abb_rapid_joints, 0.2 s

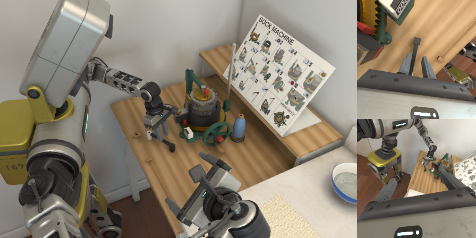R joints 108 69 -88 90 -20 99 -107, 356 -238 469, -34 81 -48, 66 57 49, 110. L joints -6 59 -16 127 53 -79 -4, 324 273 71, 18 -16 -97, -68 -73 -1, 28. Torso joints 478. Base. Camera 292 -661 1061, 7 72 -69, 99 -11 0
T_ROB_R: MoveAbsJ [108.5,69.1,-87.9,90.3,-20.4,99.2,-107.0], vmax, fine, tool0;
T_ROB_R: g_MoveTo 110.0;
T_ROB_L: MoveAbsJ [-5.6,59.1,-15.9,127.0,53.3,-78.9,-3.8], vmax, fine, tool0;
T_ROB_L: g_MoveTo 28.1;
Set_torso [478.1];
Set_base [0.0,0.0,0.0];

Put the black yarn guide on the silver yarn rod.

T_ROB_L: MoveAbsJ [-8.6,60.7,-13.7,126.4,54.7,-75.6,-5.0], vmax, fine, tool0;
Set_base [0.0,-0.1,0.0];
